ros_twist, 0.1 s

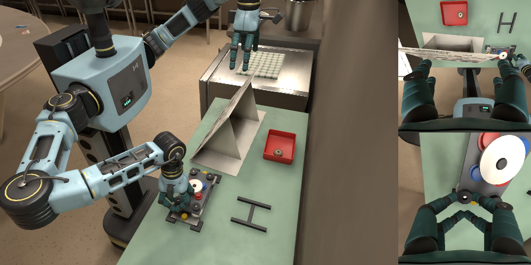R 392 -254 65, 3 -10 -99, 96 26 0, 21, tips 18 -18 131, 19 19 131, -19 5 127, -19 -7 127. L 491 88 402, 0 0 -100, 0 -100 0, 112, tips 19 66 131, 19 -66 131, -19 -66 131, -19 66 131. Base. Camera 640 -609 729, -30 68 -67, 93 37 -5

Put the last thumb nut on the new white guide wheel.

right_twist: {linear: {x: -0.037, y: 0.010, z: -0.001}, angular: {x: -0.02, y: 0.00, z: -1.98}}
right_gripper: {position: 0.006}
right_thumb: {thumb_x: 0.000, thumb_y: 0.000, thumb_z: 0.000}
right_index: {index_x: 0.000, index_y: 0.000, index_z: 0.000}
right_middle: {middle_x: 0.000, middle_y: 0.000, middle_z: 0.000}
right_ring: {ring_x: 0.000, ring_y: 0.000, ring_z: 0.000}
left_twist: {linear: {x: 0.000, y: 0.000, z: 0.000}, angular: {x: 0.00, y: 0.00, z: 0.00}}
left_gripper: {position: 0.112}
left_thumb: {thumb_x: 0.000, thumb_y: 0.000, thumb_z: 0.000}
left_index: {index_x: 0.000, index_y: 0.000, index_z: 0.000}
left_middle: {middle_x: 0.000, middle_y: 0.000, middle_z: 0.000}
left_ring: {ring_x: 0.000, ring_y: 0.000, ring_z: 0.000}
cmd_vel: {linear: {x: 0.000, y: 0.000}, angular: {z: 0.00}}
